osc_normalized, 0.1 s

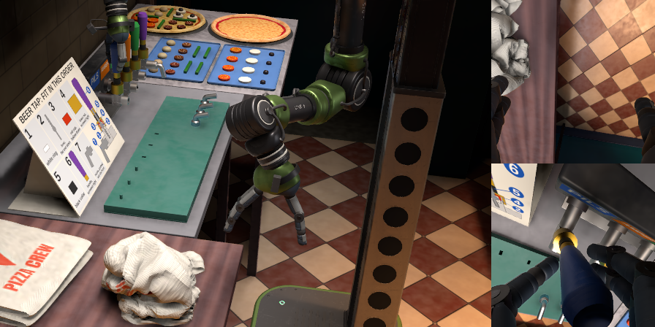R 696 -172 199, 10 -15 -98, 54 -82 18, 29, tips 0 -24 145, 12 23 146, -12 23 147. L 184 516 167, 10 17 -98, -100 -1 -10, 126, tips 0 75 145, 12 -74 147, -12 -74 147. Base. Camera 107 1697 994, 9 -86 -50, -99 -14 6

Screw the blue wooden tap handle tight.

[-0.002, -0.003, 0.002, 0.006, 0.003, 0.324, 0.53, 0.000, 0.000, 0.000, 0.000, 0.000, 0.000, 0.000, 0.000, 0.000, 0.000, 0.000, 0.000, 0.000, 0.000, 0.000, -1.00, 0.000, 0.000, 0.000, 0.000, 0.000, 0.000, 0.000, 0.000, 0.000, 0.000, 0.000, 0.000]
